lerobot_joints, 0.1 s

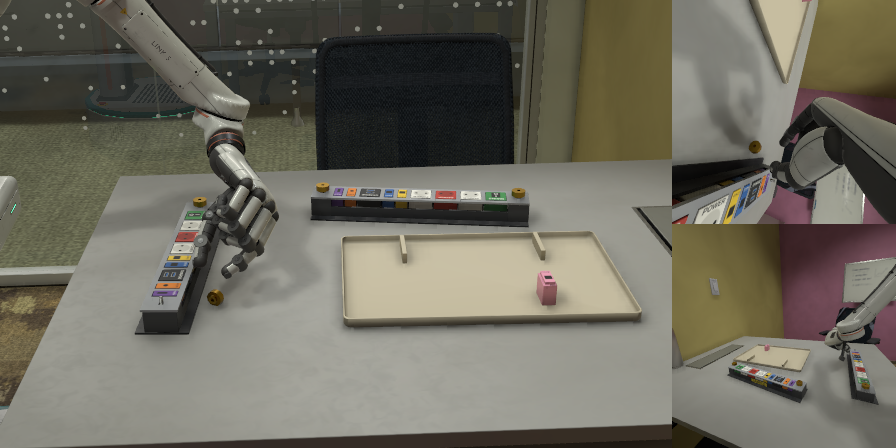R joints -6 36 106 -92 80 48, 561 -176 75, -51 -62 -60, 79 -61 -4, 18, tips 22 39 176, 22 94 178, 8 62 106, -14 57 94, -30 55 85. Torso joints 451. Base. Camera 624 -1525 741, 9 91 -41, 99 -11 -2
{"j1.pos": -5.9, "j2.pos": 35.8, "j3.pos": 106.4, "j4.pos": -92.2, "j5.pos": 79.9, "j6.pos": 48.1, "grip.pos": 13, "thumb_x.pos": 21.6, "thumb_y.pos": 38.7, "thumb_z.pos": 176.5, "index_x.pos": 22.5, "index_y.pos": 94.3, "index_z.pos": 178.2, "middle_x.pos": 8.2, "middle_y.pos": 61.8, "middle_z.pos": 105.9, "ring_x.pos": -14.1, "ring_y.pos": 56.9, "ring_z.pos": 93.7, "little_x.pos": -30.4, "little_y.pos": 55.2, "little_z.pos": 84.8, "t1.pos": 451.0, "forward.pos": 0.0, "left.pos": 0.0, "turn_left.pos": 0.0}

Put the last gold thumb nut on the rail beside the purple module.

{"j1.pos": -5.9, "j2.pos": 36.0, "j3.pos": 106.3, "j4.pos": -92.2, "j5.pos": 79.8, "j6.pos": 48.3, "grip.pos": 13, "thumb_x.pos": 21.5, "thumb_y.pos": 38.6, "thumb_z.pos": 176.0, "index_x.pos": 22.2, "index_y.pos": 94.5, "index_z.pos": 178.2, "middle_x.pos": 8.7, "middle_y.pos": 61.9, "middle_z.pos": 105.7, "ring_x.pos": -14.1, "ring_y.pos": 56.9, "ring_z.pos": 93.4, "little_x.pos": -30.1, "little_y.pos": 55.3, "little_z.pos": 85.0, "t1.pos": 451.0, "forward.pos": 0.1, "left.pos": 0.0, "turn_left.pos": 0.0}
